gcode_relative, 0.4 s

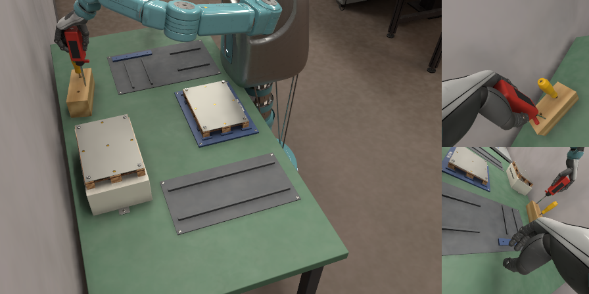R 391 -199 124, 0 0 -100, 52 85 0, 26, tips 15 26 124, 24 67 126, 6 67 125. L 660 164 237, 0 0 -100, -98 20 0, 36, tips 16 -22 124, 24 -72 125, 6 -72 125. Base. Camera 444 1470 1016, -14 -70 -70, -98 19 0

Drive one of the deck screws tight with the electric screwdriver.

T1 G91 G1 X0.0 Y0.0 Z0.0 A0.0 B0.0 C0.0 S26.8
T2 G91 G1 X-36.5 Y-8.1 Z-16.0 A-0.3 B-0.3 C-11.1 S20.7
